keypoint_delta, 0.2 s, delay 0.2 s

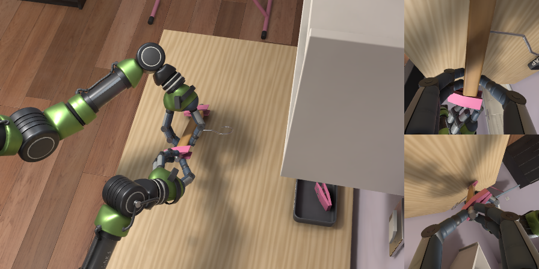R -78 1144 710, 19 45 87, -85 -37 38, 9, tips 0 -14 144, 12 12 146, -12 12 146. L -64 1179 792, 6 81 -58, 98 -15 -10, 22, tips 0 20 145, 12 -19 146, -12 -19 146. Base. Camera 1308, -1 82 57, 100 1 0

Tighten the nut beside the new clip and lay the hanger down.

R497501499477508502524495499t500510496i500491497m500492497 L500500500485501502514497499t500479491i500519492m500517493 B500500500
